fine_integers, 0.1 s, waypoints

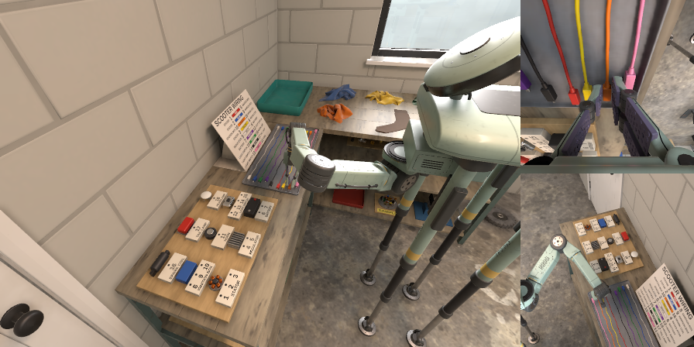R 626 -35 29, 0 34 -94, -100 0 0, 14. Base. Camera 439 808 812, 28 -71 -64, -94 -33 -5
62552,-3473,2878,-20332,20248,3563,1372,0,0,0

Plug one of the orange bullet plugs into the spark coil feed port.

62576,-3457,2930,-20298,20354,3633,593,-15,13,1
